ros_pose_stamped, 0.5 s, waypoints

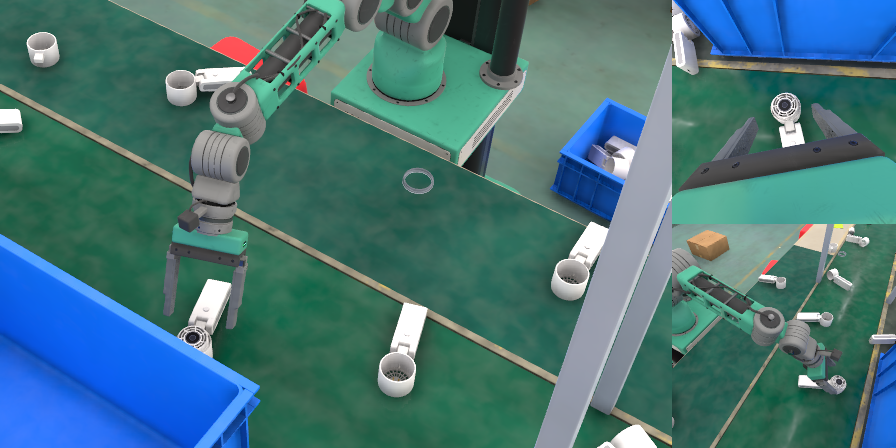R 798 43 81, 54 19 -82, 34 -94 0, 93. Camera 1594 757 1556, -56 -33 -76, -54 84 3
pose: {position: {x: 0.7982, y: 0.0428, z: 0.0812}, orientation: {x: -0.940, y: -0.163, z: -0.295, w: 0.053}}
gripper: {position: 0.0930}

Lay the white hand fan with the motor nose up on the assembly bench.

pose: {position: {x: 0.8090, y: 0.0453, z: 0.0665}, orientation: {x: -0.939, y: -0.167, z: -0.296, w: 0.054}}
gripper: {position: 0.0870}
